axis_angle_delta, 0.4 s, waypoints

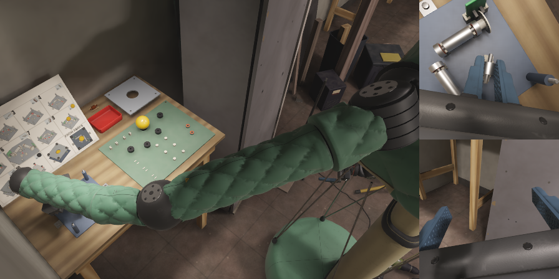R 243 -120 693, 80 58 -14, 59 -73 34, 110. L 678 809 901, -33 -40 -85, -76 65 0, 15. Base. Camera -17 894 1983, 44 -45 -78, -70 -72 3

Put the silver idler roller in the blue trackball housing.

right position: 0.0 0.0 0.0
left position: 0.1 0.0 0.1; rotation: -0.75 0.66 -0.02 2.7; gripper: 1.0
